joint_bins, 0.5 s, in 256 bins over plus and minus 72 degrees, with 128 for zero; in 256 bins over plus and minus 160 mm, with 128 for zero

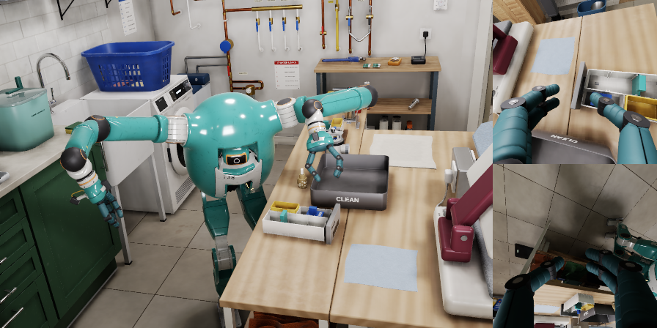R joints 139 95 -112 65 -50 92 -1, 525 -484 145, 0 34 -94, -100 6 2, 32, tips 0 -25 145, 12 24 147, -12 25 147. L joints 120 84 -69 124 -107 77 -50, 571 204 182, 64 -6 -77, -41 -87 -28, 45, tips 0 32 145, 12 -31 146, -12 -31 147. Torso joints 347. Base. Camera 1934 -358 899, -89 19 -41, 25 97 -8

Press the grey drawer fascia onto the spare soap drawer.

done
